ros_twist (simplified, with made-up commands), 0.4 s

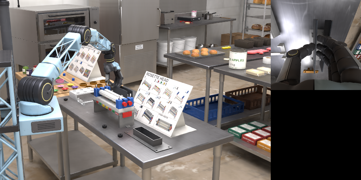R 631 734 73, 17 5 -98, 95 27 17, 0, tips 0 -13 175, 30 10 178, 0 11 178, -30 11 178. Base. Camera 20 -1886 841, 27 92 -29, 96 -28 0

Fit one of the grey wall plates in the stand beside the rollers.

twist: {linear: {x: -0.033, y: -0.087, z: 0.172}, angular: {x: 0.00, y: 0.00, z: 0.00}}
gripper: {position: 0.000}
thumb: {thumb_x: 0.000, thumb_y: 0.000, thumb_z: 0.000}
index: {index_x: 0.000, index_y: 0.000, index_z: 0.000}
middle: {middle_x: 0.000, middle_y: 0.000, middle_z: 0.000}
ring: {ring_x: 0.000, ring_y: -0.003, ring_z: -0.002}
cmd_vel: {linear: {x: 0.000, y: 0.000}, angular: {z: 0.000}}
